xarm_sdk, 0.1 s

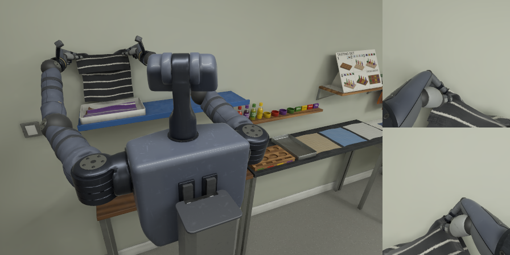R 849 34 1614, 63 75 -22, 76 -53 37, 0, tips 15 39 125, 16 52 126, 7 45 63, -10 43 56, -22 42 51. L 851 254 1610, 61 -76 -22, -78 -51 -37, 0, tips 15 -40 126, 17 -53 126, 7 -45 63, -10 -43 56, -22 -42 51. Base. Camera -455 174 1816, 83 -32 -45, -37 -93 -1
right.set_servo_cartesian([848.8, 33.7, 1614.1, 120.4, -64.5, 112.1])
right.set_gripper_position(0)
right.move_thumb(15.0, 38.9, 125.5)
right.move_index(16.4, 52.4, 125.8)
right.move_middle(6.6, 45.1, 62.9)
right.move_ring(-9.7, 42.7, 56.1)
right.move_little(-21.7, 41.6, 51.2)
left.set_servo_cartesian([851.4, 254.0, 1610.3, -120.7, -64.6, -113.4])
left.set_gripper_position(0)
left.move_thumb(15.2, -40.0, 126.0)
left.move_index(16.7, -52.9, 126.0)
left.move_middle(6.7, -44.7, 62.6)
left.move_ring(-9.8, -42.8, 55.6)
left.move_little(-21.8, -41.5, 51.0)
base.move(0.0, 0.0, 0.0)

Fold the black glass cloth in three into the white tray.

right.set_servo_cartesian([848.8, 33.7, 1614.2, 120.4, -64.5, 112.1])
right.move_thumb(15.8, 51.2, 121.6)
right.move_index(18.2, 40.6, 122.2)
right.move_middle(6.6, 44.6, 63.2)
right.move_ring(-10.2, 42.3, 56.1)
right.move_little(-21.3, 41.7, 51.3)
left.set_servo_cartesian([851.3, 254.1, 1610.4, -120.6, -64.6, -113.4])
left.move_thumb(16.1, -54.2, 121.8)
left.move_index(18.4, -41.0, 122.4)
left.move_middle(6.7, -44.8, 63.0)
left.move_ring(-10.8, -42.6, 55.7)
left.move_little(-21.4, -41.5, 51.1)
